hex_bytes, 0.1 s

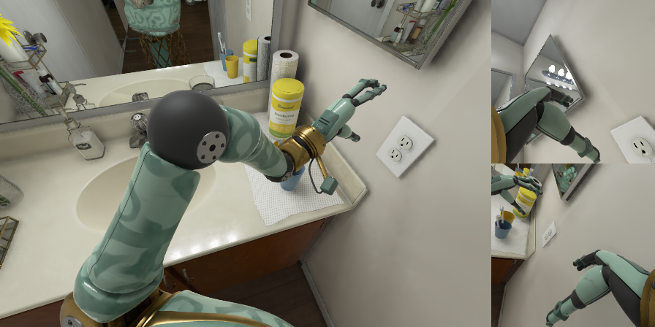R 361 184 60, 0 100 0, 47 0 88, 81, tips 13 -10 103, 18 89 104, 3 90 105. L 228 251 326, 87 28 40, -15 93 -33, 81, tips 13 10 103, 18 -89 104, 3 -90 105. Camera 1424, 0 77 64, 100 0 0

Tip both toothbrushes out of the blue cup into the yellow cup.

8008008008008008000008008008008008008008008008007F38BE85E74B6B67EE000800800800800800800800800800
